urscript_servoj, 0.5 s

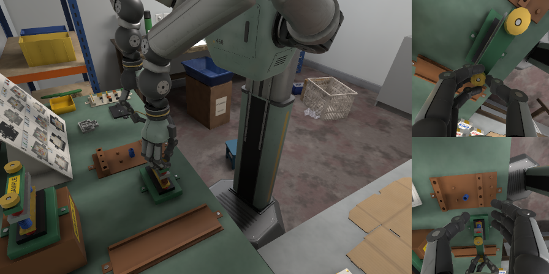R joints 121 32 -120 126 -65 13 13, 423 -144 185, 0 -1 -100, -98 22 0, 39, tips 0 -29 145, 23 28 147, 0 28 147, -23 28 147. L joints 118 15 -129 110 -53 14 -166, 487 84 136, 3 2 -100, -97 -23 -4, 21, tips 0 16 143, 23 -2 141, 0 -23 147, -23 -2 141. Torso joints 743. Base. Camera 750 564 600, -54 -61 -58, -75 66 0
servoj([2.1101, 0.5556, -2.0942, 2.2019, -1.1363, 0.2349, 0.2239]) # right
rq_move(176) # right
set_thumb([0.000, -0.029, 0.145]) # right
set_index([0.023, 0.028, 0.147]) # right
set_middle([0.000, 0.028, 0.147]) # right
set_ring([-0.023, 0.028, 0.147]) # right
servoj([2.0641, 0.2596, -2.2568, 1.9174, -0.9278, 0.2417, -2.8965]) # left
rq_move(212) # left
set_thumb([0.000, 0.016, 0.143]) # left
set_index([0.023, -0.002, 0.141]) # left
set_middle([0.000, -0.023, 0.147]) # left
set_ring([-0.023, -0.002, 0.141]) # left
set_torso([0.743])
set_base([0.000, 0.000, 0.0000])

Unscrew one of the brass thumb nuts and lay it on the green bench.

servoj([2.1095, 0.5539, -2.0939, 2.2002, -1.1363, 0.2355, 0.2239]) # right
rq_move(177) # right
set_index([0.023, 0.027, 0.147]) # right
set_middle([0.000, 0.027, 0.147]) # right
set_ring([-0.023, 0.027, 0.147]) # right
servoj([1.9898, 0.2841, -2.1598, 1.8708, -1.0598, 0.2287, -2.1927]) # left
rq_move(243) # left
set_thumb([0.000, -0.014, 0.126]) # left
set_index([0.023, 0.002, 0.139]) # left
set_middle([0.000, 0.008, 0.135]) # left
set_ring([-0.023, 0.002, 0.139]) # left
